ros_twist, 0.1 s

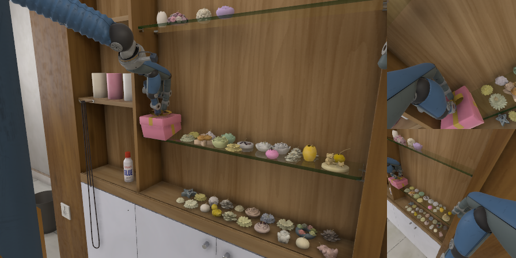R 648 -272 531, -7 25 -97, 97 26 0, 154, tips 26 -17 196, 37 167 198, 7 168 200, -22 168 194. L 865 453 364, 20 11 -97, -96 -15 -22, 0, tips 25 -66 197, 28 -103 199, 11 -72 101, -18 -69 90. Camera 116 -226 509, 80 56 -22, 57 -82 0

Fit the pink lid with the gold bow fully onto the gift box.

right_twist: {linear: {x: -0.003, y: 0.002, z: 0.002}, angular: {x: 0.00, y: 0.00, z: 0.00}}
right_gripper: {position: 0.154}
right_thumb: {thumb_x: 0.000, thumb_y: 0.000, thumb_z: 0.000}
right_index: {index_x: 0.000, index_y: 0.000, index_z: 0.000}
right_middle: {middle_x: 0.000, middle_y: 0.000, middle_z: 0.000}
right_ring: {ring_x: 0.000, ring_y: 0.000, ring_z: 0.000}
left_twist: {linear: {x: 0.022, y: 0.000, z: -0.007}, angular: {x: -0.04, y: 0.17, z: 0.00}}
left_gripper: {position: 0.000}
left_thumb: {thumb_x: 0.000, thumb_y: 0.000, thumb_z: 0.000}
left_index: {index_x: 0.000, index_y: 0.000, index_z: 0.000}
left_middle: {middle_x: 0.000, middle_y: 0.000, middle_z: 0.000}
left_ring: {ring_x: 0.000, ring_y: 0.000, ring_z: 0.000}
